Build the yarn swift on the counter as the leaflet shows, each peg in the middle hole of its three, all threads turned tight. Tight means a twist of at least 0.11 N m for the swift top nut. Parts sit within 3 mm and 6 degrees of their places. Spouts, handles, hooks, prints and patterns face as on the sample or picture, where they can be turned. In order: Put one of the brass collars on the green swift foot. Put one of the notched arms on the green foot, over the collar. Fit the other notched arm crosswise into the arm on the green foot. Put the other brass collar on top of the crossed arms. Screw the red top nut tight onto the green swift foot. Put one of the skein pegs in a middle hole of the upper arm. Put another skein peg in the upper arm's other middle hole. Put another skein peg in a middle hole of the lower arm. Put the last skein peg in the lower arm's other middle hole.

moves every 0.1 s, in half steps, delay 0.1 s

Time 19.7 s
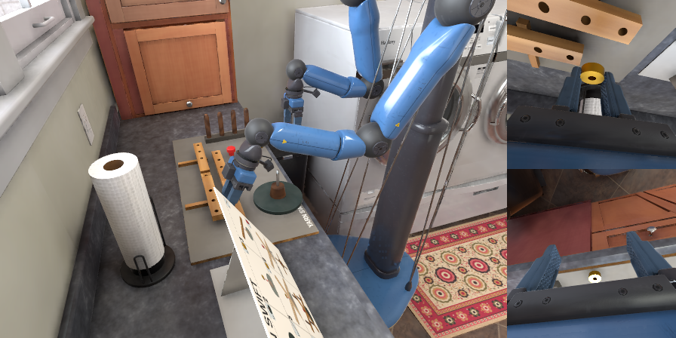C534 R533648541495600499525501403094e611613553 L473646422455588483536500407031e578609441

L577462559
L577464559
L578466561
L578468561
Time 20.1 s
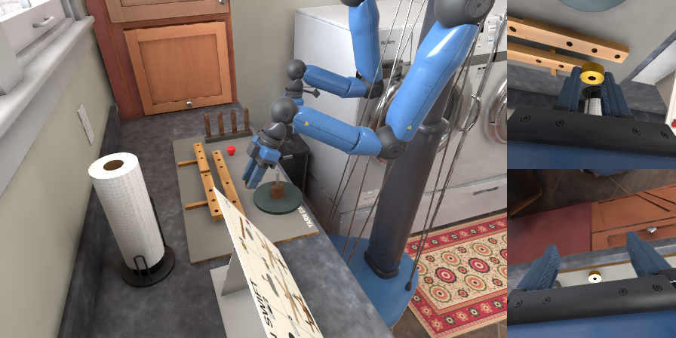C534 R533648541495600499525501403094e611613553 L490638435456588483536500407031e591614445

L576476557
L568484552
L551496541
L535506527
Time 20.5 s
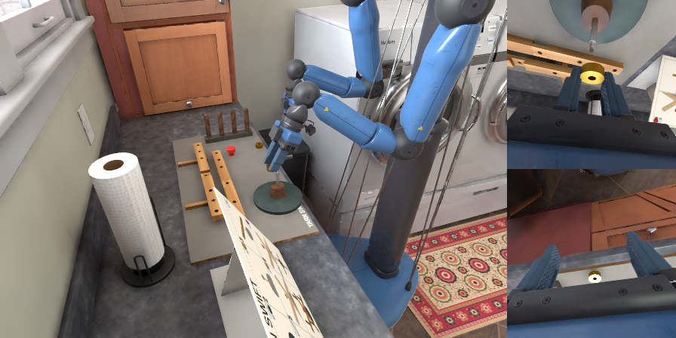C534 R533648541495600499525501403094e611613553 L507633447456588483536500407031e603616447

L516508514502502499500
hold
hold
hold
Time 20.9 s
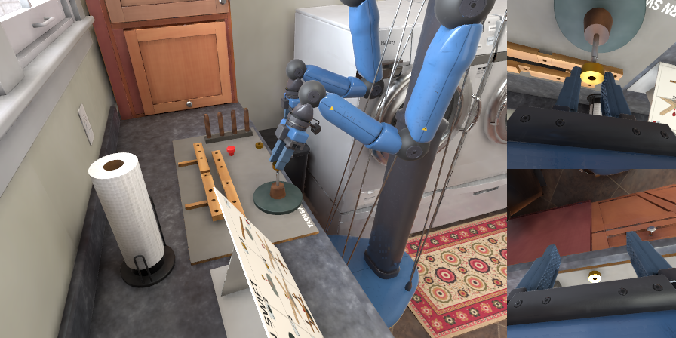C534 R533648541495600499525501403094e611613553 L511634451456588484535501406031e608617447

L500502500
L503508501
L503514501
L500516500
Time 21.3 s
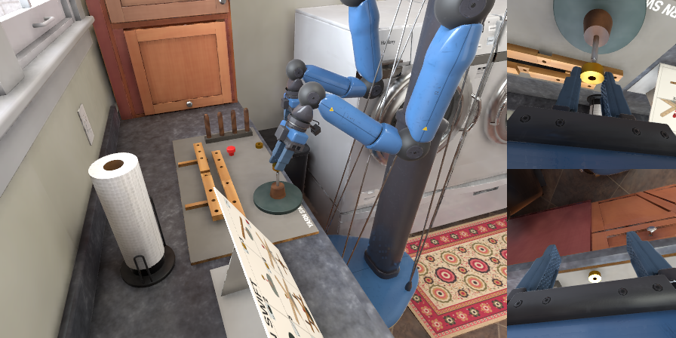C534 R533648541495600499525501403094e611613553 L511635451456588484535501406031e608617447

L500516500
L500516500
L500516500
L500514500
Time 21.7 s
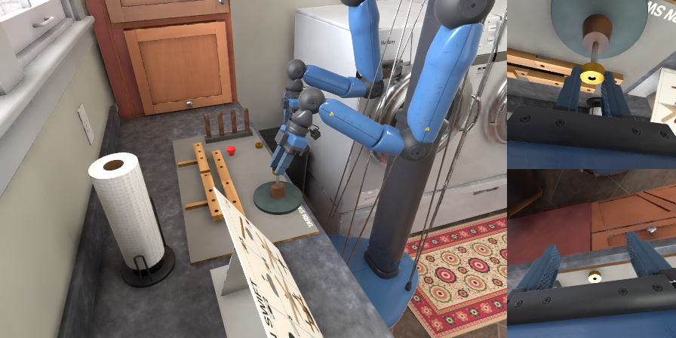C534 R533648541495600499525501403094e611613553 L511639451456588484535501406031e610617446

hold
hold
hold
L500514500
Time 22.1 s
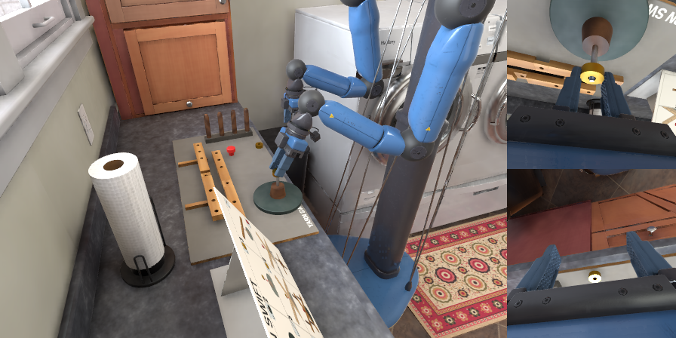C534 R533648541495600499525501403094e611613553 L511640451456588484535501406031e610617446

L500530500
L500540500
L500540500
L500532500
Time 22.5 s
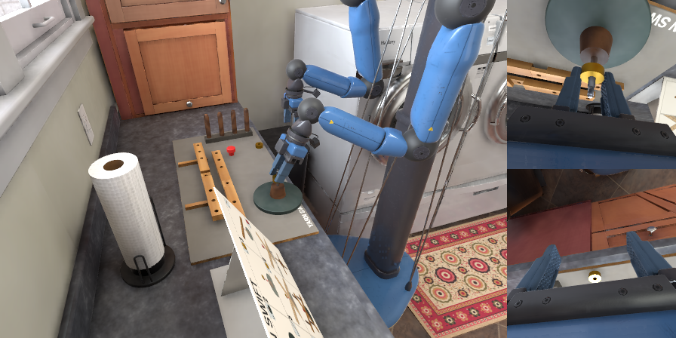C534 R533648541495600499525501403094e611613553 L511646451456588484535501406031e612617446

L500522500
L501510502
hold
hold
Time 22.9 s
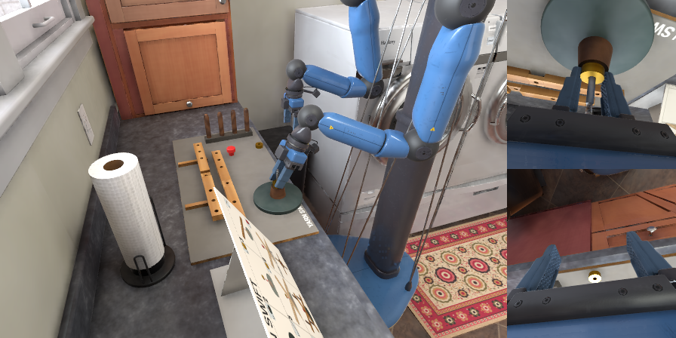C534 R533648541495600499525501403094e611613553 L511651451456588484535501406031e614617446

hold
L500500500499500498514
hold
L502500499500500500500
hold
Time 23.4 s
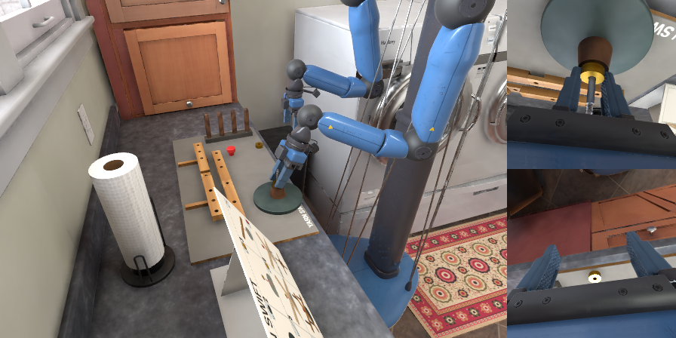C534 R533648541495600499525501403094e611613553 L511651451456588483535500406032e613617446

L500500500
hold
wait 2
R489500492500494500460 L500484500
R477500483499488503460 L500466500
